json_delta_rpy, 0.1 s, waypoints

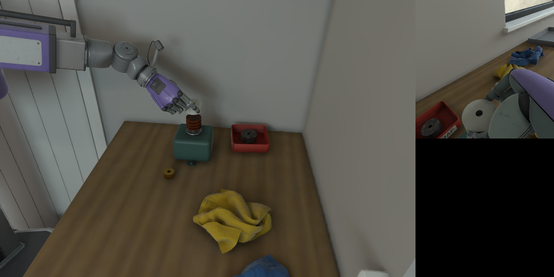R 576 429 933, 46 55 -69, 76 -65 0, 24, tips 15 15 122, 15 74 123, 7 32 69, -8 28 65, -17 31 57. Camera 938 -260 1353, -34 75 -57, 91 42 1

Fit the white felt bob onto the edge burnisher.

{"arm": {"position": {"x": 0.3, "y": 0.4, "z": -3.8}, "rotation": {"roll": 0.0, "pitch": 0.1, "yaw": 0.0}, "grip": 0.09, "thumb": {"thumb_x": 1.5, "thumb_y": 13.2, "thumb_z": -2.3}, "index": {"index_x": 1.6, "index_y": -14.1, "index_z": -1.8}, "middle": {"middle_x": 0.0, "middle_y": -0.3, "middle_z": 0.7}, "ring": {"ring_x": -0.2, "ring_y": 0.1, "ring_z": -1.1}, "little": {"little_x": 1.0, "little_y": -0.8, "little_z": 2.0}}}
